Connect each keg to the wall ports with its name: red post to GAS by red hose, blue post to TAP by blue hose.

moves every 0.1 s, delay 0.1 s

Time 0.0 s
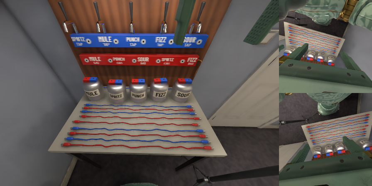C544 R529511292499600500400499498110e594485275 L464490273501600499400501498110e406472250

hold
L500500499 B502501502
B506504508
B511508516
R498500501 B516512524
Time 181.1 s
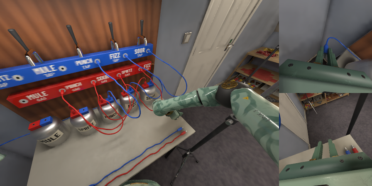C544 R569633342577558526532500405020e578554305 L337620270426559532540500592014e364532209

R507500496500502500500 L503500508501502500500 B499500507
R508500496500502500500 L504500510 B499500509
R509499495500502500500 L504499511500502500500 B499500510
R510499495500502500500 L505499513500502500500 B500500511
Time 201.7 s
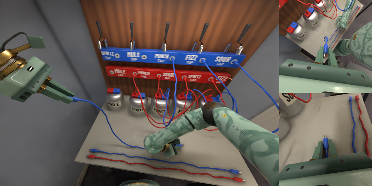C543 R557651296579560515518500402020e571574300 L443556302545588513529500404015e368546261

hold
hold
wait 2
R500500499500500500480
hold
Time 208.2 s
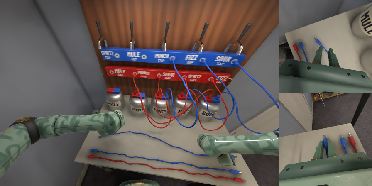C544 R620645281579561493492500400015e626561266 L452631311458587526562506578021e404577287

L494512497505476511500e533472528
L494512497505476512500
L494512497506477513500
L494512497506478514500
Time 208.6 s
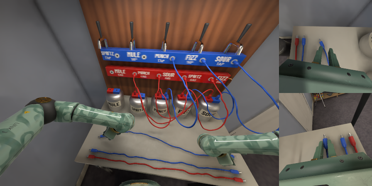C544 R620646281579561493492500400015e626561267 L449636310437576515530506595021e417566299

L495511497505480512500
L497508497504485509500
L498505498503490506500
L499503499501495503500
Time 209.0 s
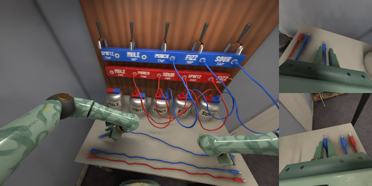C544 R620646281579561493492500400015e626561267 L447640309422563501502501600021e431565302

L500502499500498501500
hold
hold
hold
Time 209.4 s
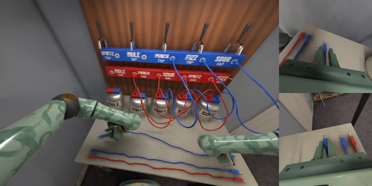C544 R620646281579561493492500400015e626561267 L447641309420560498497500600021e433566302

L493505500500500500503
L487510500
L485513500
R500499500 L487513501
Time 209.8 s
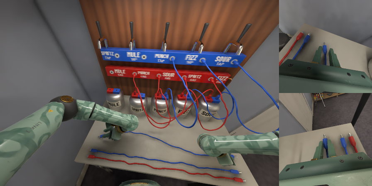C544 R620646281579561493492500400015e626561267 L444644309420560497497500600024e431567301

L490512500
L494510500e494512494
L497507500
hold
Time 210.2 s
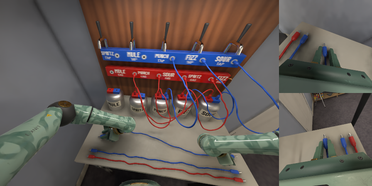C544 R620645281579561493492500400015e626561267 L440649309420560497497500600024e428572299

hold
L500499499
hold
hold
L500501500
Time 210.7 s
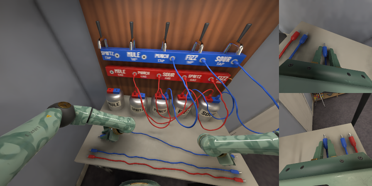C544 R620645281579561493492500400015e626561266 L440649309420560498497500600024e427573298

L500503500
L500504500
L500503500
L500503500
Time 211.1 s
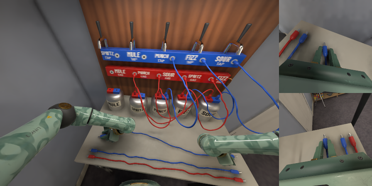C544 R620645281579561493492500400015e626561266 L440650309420560498497500600024e427574298

L500503499
L500503499
L500500500
hold
